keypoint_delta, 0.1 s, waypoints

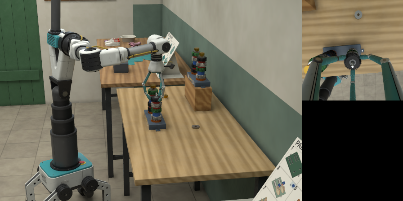R 28 757 2109, 0 100 0, -46 0 -89, 50, tips 0 -32 198, 27 16 199, -27 16 199. Base. Camera 917, 0 34 94, 100 0 0

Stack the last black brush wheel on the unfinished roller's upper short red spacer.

R500500501494500486507499512t500508499i487493497m513493497 B500500500
